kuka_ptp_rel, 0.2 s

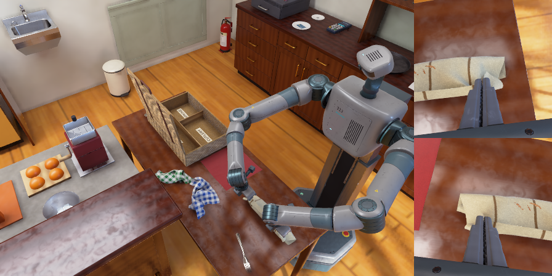R joints 76 21 -86 75 96 -99 54, 597 -113 94, -39 0 -92, 0 100 0, 2. L joints 90 19 -112 74 -65 82 -130, 598 108 93, -39 0 -92, 0 100 0, 2. Torso joints 794. Base. Camera 1257 481 1403, -39 -58 -71, -82 58 -1

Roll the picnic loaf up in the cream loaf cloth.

R: PTP_REL {A1 -1.26, A2 -2.44, A3 -0.26, A4 -7.05, A5 0.59, A6 -1.17, A7 -4.51}
R: GRIP(0.0)
L: PTP_REL {A1 -2.65, A2 -2.26, A3 0.28, A4 -6.93, A5 1.36, A6 2.72, A7 -4.16}
L: GRIP(0.0)
